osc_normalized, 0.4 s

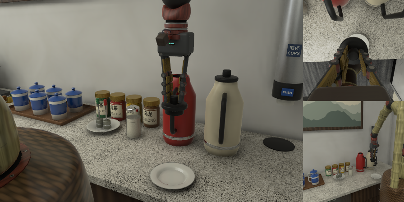R 548 -103 251, 0 0 -100, 0 -100 0, 26. Camera -94 -370 462, 84 45 -31, 47 -88 -2

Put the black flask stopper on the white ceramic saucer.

[-0.239, -0.071, -0.516, 0.000, 0.000, 0.000, 0.98]
